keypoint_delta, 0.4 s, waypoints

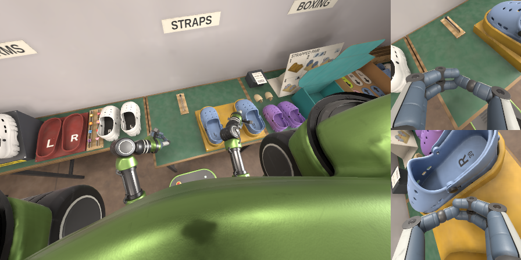R 288 734 390, 50 78 39, -10 49 -87, 0, tips 0 -3 125, 12 3 129, -12 3 129. L -179 662 257, 16 73 66, 90 17 -41, 0, tips 0 6 128, 12 -3 130, -12 -3 130. Base. Camera 1620, 0 92 40, 100 0 0

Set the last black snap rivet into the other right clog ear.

R488460502498493516493511485t500483504i500515503m500516503 L500500500t500500500i500500499m500500499 B500500500
